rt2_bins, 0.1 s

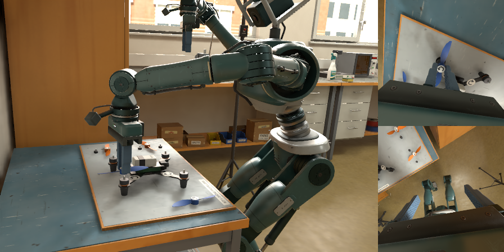R 338 -100 1101, 0 0 -100, 0 -100 0, 110. L 540 429 824, 1 0 -100, 40 -91 1, 19. Base. Camera 488 1232 1138, -13 -96 -25, -99 12 5

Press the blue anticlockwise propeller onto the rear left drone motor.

0 128 128 128 128 128 128 0 128 128 128 128 128 128 254 128 128 128
